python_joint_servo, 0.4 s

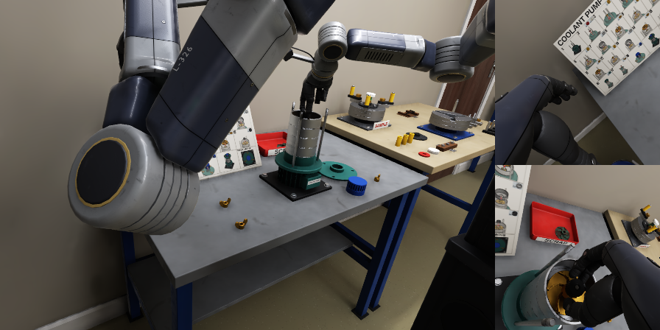R joints 31 62 -91 95 24 -93 91, 522 -126 239, 0 0 -100, 88 -47 1, 27, tips 15 25 124, 24 68 125, 6 67 125, -10 43 56, -22 41 51. L joints 92 41 -67 127 47 -94 8, 383 330 336, 0 0 -100, -100 0 0, 96, tips 15 12 123, 21 -106 124, 4 -106 125, -13 -107 122, -28 -104 102. Torso joints 709. Base. Camera -221 424 491, 81 -40 -43, -41 -91 8
right.servo_j([0.540, 1.079, -1.586, 1.664, 0.427, -1.618, 1.583])
right.gripper.move(0.027)
right.move_thumb(0.015, 0.025, 0.124)
right.move_index(0.024, 0.068, 0.125)
right.move_middle(0.006, 0.067, 0.125)
right.move_ring(-0.010, 0.043, 0.056)
right.move_little(-0.022, 0.041, 0.051)
left.servo_j([1.608, 0.709, -1.173, 2.220, 0.822, -1.647, 0.131])
left.gripper.move(0.096)
left.move_thumb(0.015, 0.012, 0.123)
left.move_index(0.021, -0.106, 0.124)
left.move_middle(0.004, -0.106, 0.125)
left.move_ring(-0.013, -0.107, 0.122)
left.move_little(-0.028, -0.104, 0.102)
torso.move(0.709)
base.move(0.000, 0.000, 0.000)

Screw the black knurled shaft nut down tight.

right.servo_j([0.827, 1.251, -1.756, 1.724, 0.788, -0.939, 0.766])
right.gripper.move(0.028)
right.move_thumb(0.015, 0.026, 0.124)
right.move_index(0.024, 0.067, 0.125)
right.move_middle(0.006, 0.068, 0.125)
right.move_ring(-0.010, 0.041, 0.061)
right.move_little(-0.022, 0.039, 0.056)
left.servo_j([1.606, 0.710, -1.173, 2.218, 0.820, -1.647, 0.131])
